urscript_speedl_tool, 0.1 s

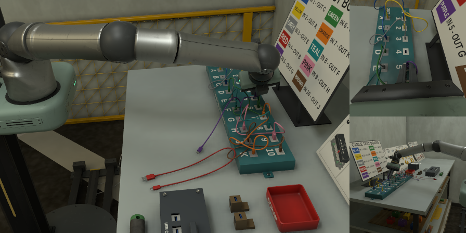R 220 587 1010, 6 77 63, 99 -14 8, 6. Camera 656, -3 55 83, 100 5 0

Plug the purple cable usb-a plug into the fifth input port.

speedl(in_tool([0.000, 0.000, 0.000, 0.00, 0.00, 0.00]), a=5)
rq_move(245)
